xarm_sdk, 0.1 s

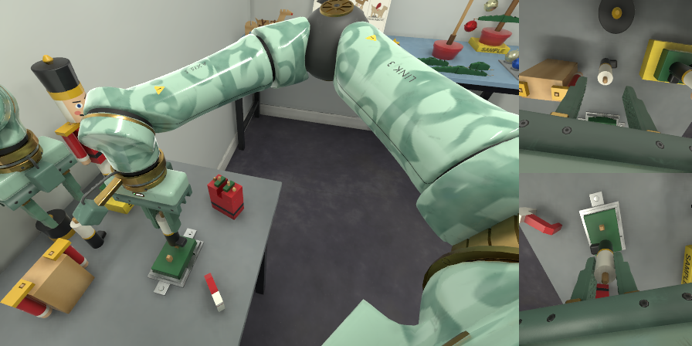R 480 -71 116, -1 2 -100, 80 61 0, 24. L 614 63 131, 0 1 -100, 52 -86 -1, 51. Base. Camera 185 -50 499, 54 -43 -72, -62 -78 0
right.set_servo_cartesian([480.1, -70.7, 115.8, -179.9, -1.2, 127.3])
right.set_gripper_position(183)
left.set_servo_cartesian([613.7, 63.0, 130.6, -179.3, -0.4, 31.1])
left.set_gripper_position(394)
base.move(0.0, 0.0, 0.0)

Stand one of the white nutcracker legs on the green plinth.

right.set_servo_cartesian([480.2, -70.8, 110.5, -179.9, -1.2, 127.6])
right.set_gripper_position(100)
base.move(0.2, 0.1, 0.0)
